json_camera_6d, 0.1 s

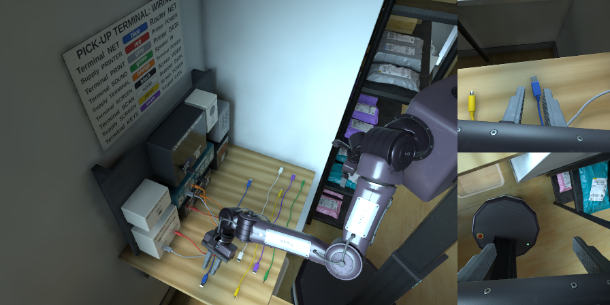R 507 91 1290, 13 60 79, 61 -67 41, 110. L -66 397 1055, -36 89 28, -79 -45 42, 25. Base. Camera 1110, 0 -69 -73
{"right": {"position": [0.507, 0.091, 1.290], "rotation": [-0.779, -0.431, 0.456, 0.614, -0.673, 0.413], "gripper": 0.110}, "left": {"position": [-0.066, 0.397, 1.055], "rotation": [-0.495, 0.070, -0.866, -0.791, -0.450, 0.415], "gripper": 0.025}, "base": [0.000, 0.000, 0.000]}

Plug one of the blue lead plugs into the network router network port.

{"right": {"position": [0.507, 0.091, 1.290], "rotation": [-0.779, -0.431, 0.456, 0.614, -0.673, 0.413], "gripper": 0.110}, "left": {"position": [-0.080, 0.415, 1.065], "rotation": [-0.419, 0.116, -0.900, -0.855, -0.384, 0.349], "gripper": 0.025}, "base": [0.000, 0.000, 0.000]}
